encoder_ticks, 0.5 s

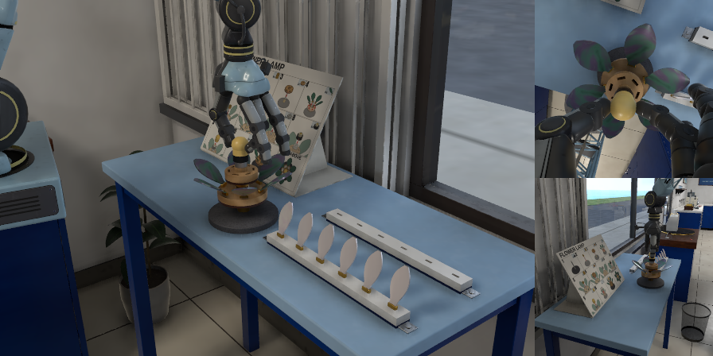R joints -24 17 -28 126 13 41 48, 547 -1 184, -2 2 -100, 47 -88 -3, 30, tips 0 -29 175, 30 95 176, 0 25 177, -30 95 176. Torso joints 504. Base. Camera 133 -1178 640, 34 85 -40, 92 -38 -3
1777,2240,1733,3484,2201,2512,2599,30,0,-29,175,30,95,176,0,25,177,-30,95,176,504,0,0,2048

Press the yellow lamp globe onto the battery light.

1776,2239,1732,3485,2199,2511,2601,51,0,-40,176,30,108,169,0,37,177,-30,109,169,504,0,0,2048
